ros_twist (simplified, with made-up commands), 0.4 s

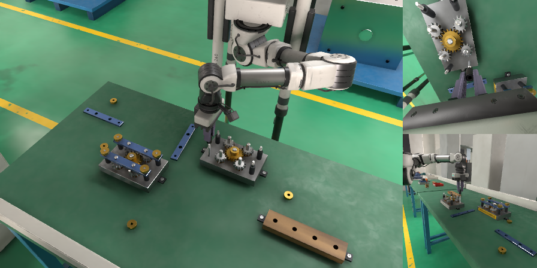R 601 -41 135, 1 0 -100, 99 -16 1, 16. Base. Camera 1276 162 887, -65 -22 -73, -31 95 -1

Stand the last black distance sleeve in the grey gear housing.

twist: {linear: {x: -0.001, y: 0.002, z: -0.012}, angular: {x: 0.00, y: 0.00, z: 0.00}}
gripper: {position: 0.010}
cmd_vel: {linear: {x: 0.000, y: 0.000}, angular: {z: 0.000}}
